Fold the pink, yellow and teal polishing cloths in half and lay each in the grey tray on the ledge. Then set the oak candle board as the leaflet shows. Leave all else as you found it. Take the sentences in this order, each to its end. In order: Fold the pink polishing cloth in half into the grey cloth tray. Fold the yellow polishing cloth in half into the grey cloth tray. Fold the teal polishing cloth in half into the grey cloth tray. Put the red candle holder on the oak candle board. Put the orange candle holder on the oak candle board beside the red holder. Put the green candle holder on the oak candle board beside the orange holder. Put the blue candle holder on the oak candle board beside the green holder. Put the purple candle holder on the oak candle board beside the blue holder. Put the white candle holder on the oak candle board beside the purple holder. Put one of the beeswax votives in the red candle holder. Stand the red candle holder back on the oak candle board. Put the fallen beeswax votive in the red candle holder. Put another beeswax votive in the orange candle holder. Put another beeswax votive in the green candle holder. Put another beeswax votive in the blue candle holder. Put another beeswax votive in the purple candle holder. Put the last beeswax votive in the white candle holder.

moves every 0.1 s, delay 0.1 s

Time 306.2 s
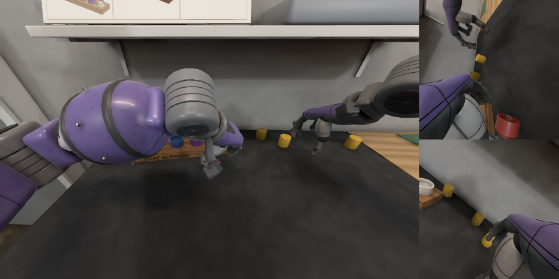C535 R567558333500600508492492599065t515506624i524587625m507586625r490541566e620525249 L505563323473589537416496446071t515496624i523410625m506410625r490459566e425537293 E500535

L504502499506484505500
L504503499505485505500e525492507
Re500498499 L503503499505485505500e525486505
L503502499506485505500e525481504
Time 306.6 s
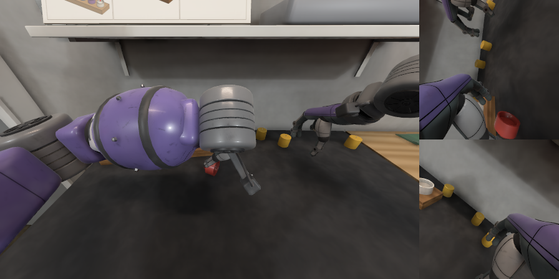C535 R567558333500600508492492599065t515506624i524587625m507586625r490541566e619525249 L506563322458584536430496429071t515496624i523410625m506410625r490459566e435534296 E500535

L503502500506485505500e525480503
L503503500505486505500e524482502
L503502500504488504500e523482500
L502502499503491503500e519485499
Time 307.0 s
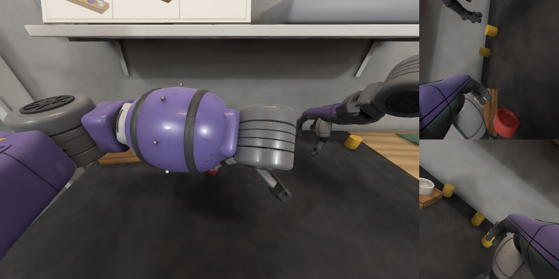C535 R567558333500600508492492599065t515506624i524587625m507586625r490541566e619525249 L506564322445577532448498415071t515496624i523410625m506410625r490459566e445526298 E500535

L501501500502494502500
L501501500501497501500e505496500
Le502498500
L500500500
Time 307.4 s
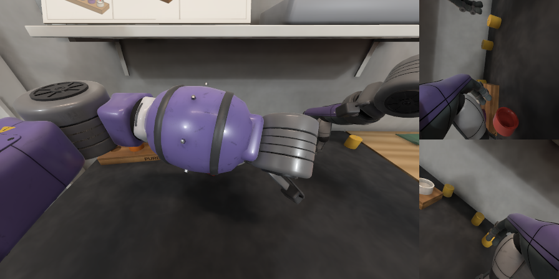C535 R567558333500600508492492599065t515506624i524587625m506586625r490541566e619525249 L507565322440574529457499410071t515496624i523410625m506410625r490459566e451522297 E500535

L500500500500500500500
hold
L500500500
L499501500
L498504501e499494499
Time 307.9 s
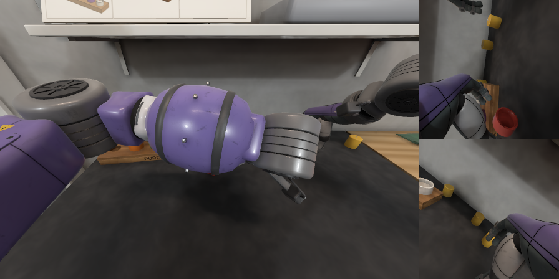C535 R567558333500600508492492599065t515506624i524587625m506586625r490541566e619525249 L507564322439574529457500410071t515496624i523410625m506410625r490459566e451522297 E500535

L497508502e498493499
L496510502e497495499
L495512502e495499500
L495513503e495499500
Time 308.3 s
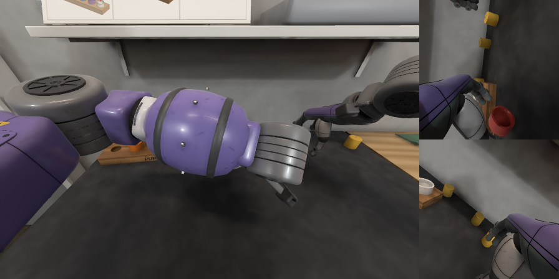C535 R567558333500600508492492599065t515506624i524587625m506586625r490541566e619525249 L505569323439574529457500410071t515496624i523410625m506410625r490459566e450521297 E500535

L495513503500501500500e495499500
L494512503e497496499
L495511502e495499500
L497507501e498500500
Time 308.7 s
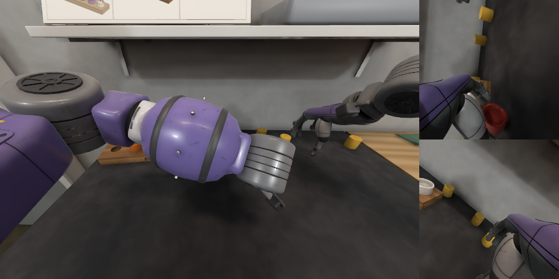C535 R567558333500600508492492599065t515506624i524587625m507586625r490541566e620525249 L503574324439574529456500410071t515496624i523410625m506410625r490459566e449520297 E500535

L498504501
hold
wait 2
Lt500494500i500506500m500505500
hold
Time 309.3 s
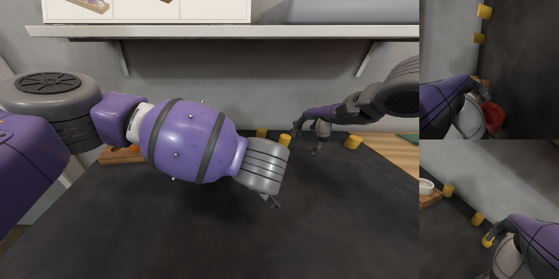C535 R567558333500600508492492599065t515506624i524587625m506586625r490541566e620525249 L502575324440574529456500410071t515496624i523410625m506410625r490459566e448520297 E500535

Lt500494500i500505500m500505500
Lt500495500i500505500m500505500
Lt500495500i500505500m500505500
Lt500496500i500505500m500505500
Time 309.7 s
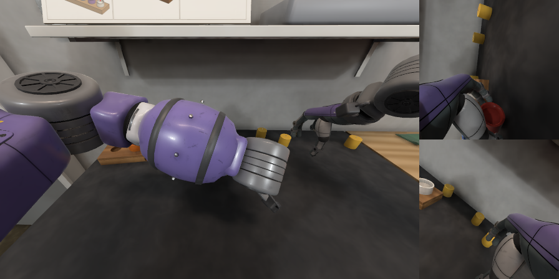C535 R567558333500600508492492599065t515506624i524587625m506586625r490541566e620525249 L502575324440574529456500410058t515490624i523417625m506416625r490459566e448520297 E500535

Lt500496500i500505500m500505500
Lt500496500i500505500m500505500
Lt500496500i500505500m500505500
Lt500496500i500505500m500502500
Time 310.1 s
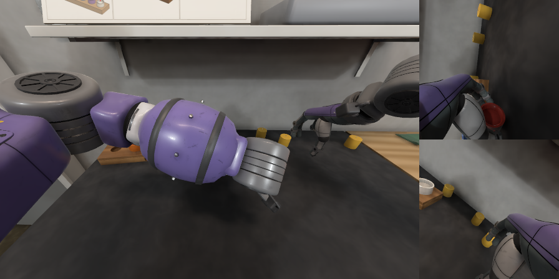C535 R567558333500600508492492599065t515506624i524587625m506586625r490541566e619525249 L502575324440574529456500410047t515485624i523423625m506422625r490459566e448520297 E500535

Lt500495500i500501500
Lt501487498i500504499m500505498r500500498
Lt502479496i499508498m500509497r500500497
Lt502479496i499510498m500510497
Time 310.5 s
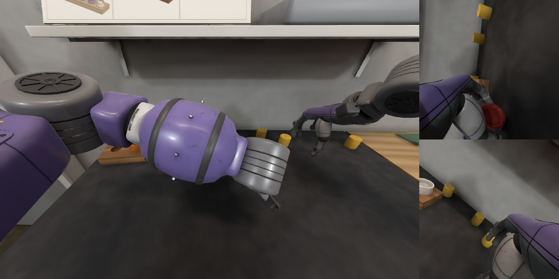C535 R567558333500600508492492599065t515506624i524587625m506586625r490541566e620525249 L502575324440574529456500410045t515484624i524424625m506424625r490459565e448520297 E500535

Lt501478495i499512498m500512497r500500497
Lr500500497
Li499511498
Lr500500497
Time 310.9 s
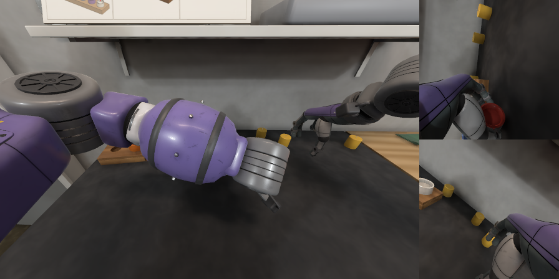C535 R567558333500600508492492599065t515506624i524587625m506586625r490541566e619525249 L502575324440574529456500410043t515483624i524426625m506424625r490459561e448520297 E500535

hold
L500495499
L500486499r500499498
L495478499499499497500
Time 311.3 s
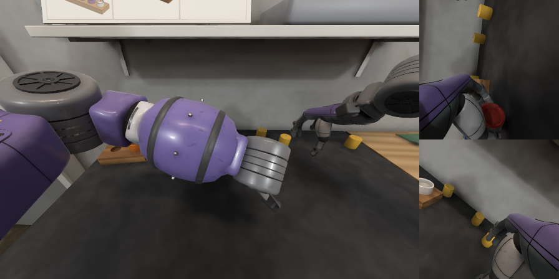C535 R567558333500600508492492599065t515506624i524587625m507586625r490541566e619525249 L502574324440574529456500410043t515483624i524426625m507424625r490459558e448519297 E500535

L486471499498498493500e476484495
Re500500500 L477475499496496490500r500499499e464479491
L472483500495495487500e456485489
L469490500494495485500e451497487
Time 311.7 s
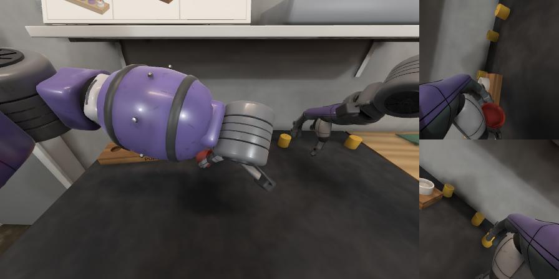C535 R567558333500600508492492599065t515506624i524587625m507586625r490541566e620525249 L496564324447582524459501409043t515483624i524426625m507424625r490458557e439513295 E500535

L467492501494495485500e449505485
L467492501494495485500e450508482
L468491500494495485500e453512480
L467492500494495485500
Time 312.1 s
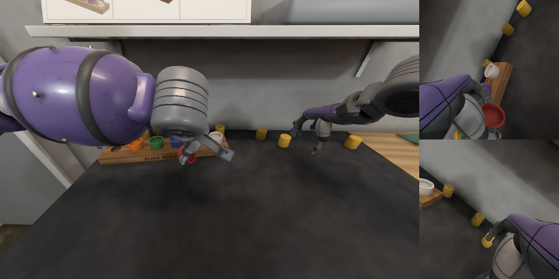C535 R567558333500600508492492599065t515506624i524587625m506586625r490541566e620525249 L483561323466593513466501406043t515483624i524426625m507424625r490458556e418514288 E500535

L467493501494495485500
L466494503494495485500t502478495r500499499
L465496505495495484500
L464498506496495484500
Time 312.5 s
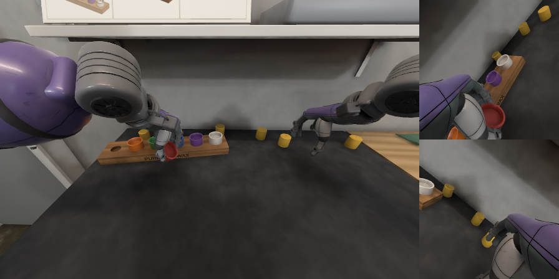C535 R567558333500600508492492599065t515506624i524587625m507586625r490541566e620525249 L469558324487599503473500404043t515482624i524426625m507424625r490457556e399519277 E500535

L463499507497495484500
L463500508497496484500
L462500509497496484500
L464500508497496484500
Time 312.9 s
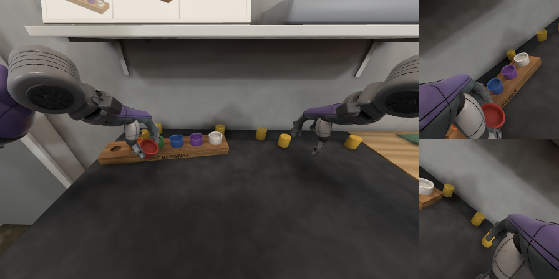C535 R567558333500600508492492599065t515506624i524587625m506586625r490541566e620525249 L454558327512599498480501402043t515482624i524426625m507424625r490457555e385526262 E500535

L464500508497495484500
L463501508497495484500
L462501508498495484500
L464502510498496484500
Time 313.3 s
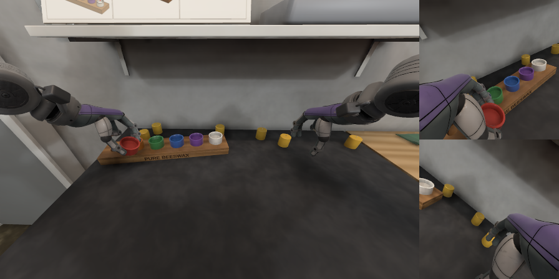C535 R567558333500600508492492599065t515506624i524587625m506586625r490541566e620525249 L438558330538592496488501401043t515482624i524426625m507424625r490457555e377530246 E500535

L466502512497496484500e495501486
L467505516497496484500
L469506520498496484500
L472510522498497484500
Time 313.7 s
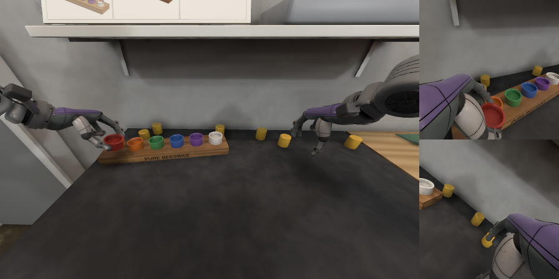C535 R567558333500600508492492599065t515506624i524587625m506586625r490541566e620525249 L426559336557582495493499400043t515482624i524426625m506424625r490457555e376531243 E500535

L476510522498497486500
L481512518499498489500
L490512512499499494500
L496510506
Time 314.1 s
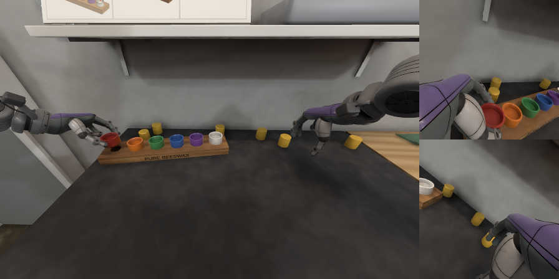C535 R567558333500600508492492599065t515506624i524587625m506586625r490541566e620525249 L417563344571570496496498400043t515482624i524426625m506424625r490457555e378535247 E500535

hold
L500501500
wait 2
L500501500
L500502500
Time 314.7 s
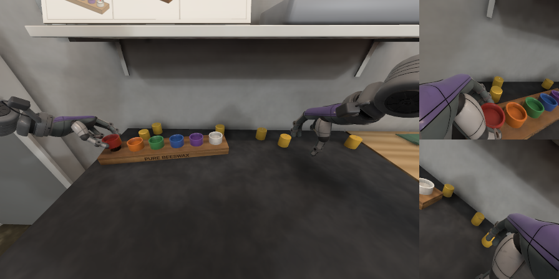C535 R567558333500600508492492599065t515506624i524587625m506586625r490541566e620525249 L417565345571570495496498400043t515482624i524426625m506424625r490457555e378536249 E500535

L501504500
L501505500
L500505500
L500504500
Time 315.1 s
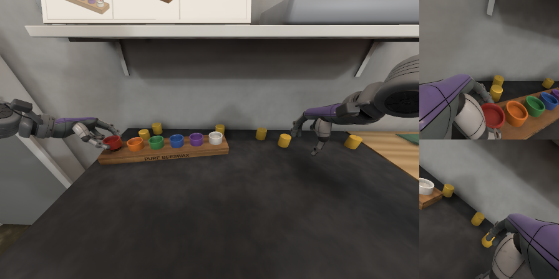C535 R567558333500600508492492599065t515506624i524587625m507586625r490541566e620525249 L417567345571570495496498400043t515482624i524426625m506424625r490457555e378536249 E500535

L500504500
L500504500
L500504500
L500504500
